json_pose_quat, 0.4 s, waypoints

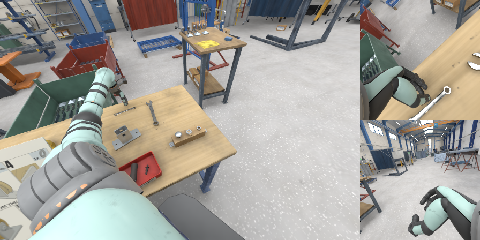R 519 -251 175, 50 60 -62, 77 -64 0, 17, tips 14 19 91, 14 60 92, 5 36 62. L 358 707 32, -15 -43 -89, -41 -79 45, 7, tips 13 -24 104, 21 -44 104, 6 -42 105. Base. Head 37 43. Camera 121 51 511, 50 44 -75, 60 -80 -7
{"right": {"position": [0.519, -0.251, 0.175], "rotation": [0.187, -0.816, -0.379, -0.395], "gripper": 0.017, "thumb": [0.014, 0.019, 0.091], "index": [0.014, 0.060, 0.092], "middle": [0.005, 0.036, 0.062]}, "left": {"position": [0.358, 0.707, 0.032], "rotation": [0.231, 0.946, -0.224, -0.025], "gripper": 0.007, "thumb": [0.013, -0.024, 0.104], "index": [0.021, -0.044, 0.104], "middle": [0.006, -0.042, 0.105]}, "base": [0.000, 0.000, 0.000], "head": [0.648, 0.751]}

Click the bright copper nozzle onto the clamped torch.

{"right": {"rotation": [0.187, -0.815, -0.379, -0.395], "thumb": [0.014, 0.018, 0.091], "index": [0.014, 0.060, 0.091], "middle": [0.005, 0.037, 0.062]}, "left": {"position": [0.364, 0.730, 0.106], "rotation": [0.230, 0.947, -0.224, -0.025], "index": [0.021, -0.044, 0.105], "middle": [0.006, -0.041, 0.104]}}
